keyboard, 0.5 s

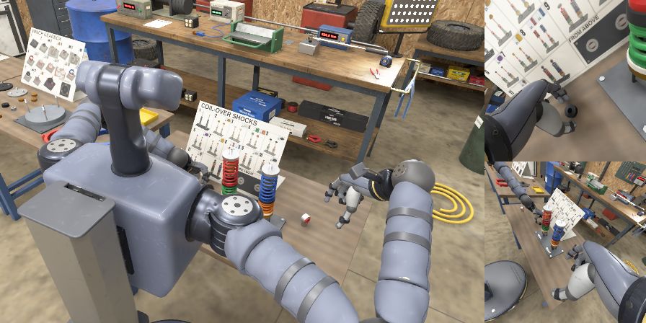R 251 565 581, -33 94 -4, -12 0 99, 48, tips 15 4 124, 15 90 125, 6 44 74, -10 40 66, -22 39 60. L -123 901 1036, 0 100 -1, -49 0 -87, 45, tips 15 -17 124, 23 -77 125, 6 -77 125, -10 -40 66, -22 -39 60. Base. Camera 1687, 3 60 80, 100 -5 0

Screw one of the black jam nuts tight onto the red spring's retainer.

R> x1 L> d1 f11 s1 x23 thumb 1 -13 -2 index 0 7 -1 middle 0 6 -1 ring 0 0 -3 little 1 0 -3
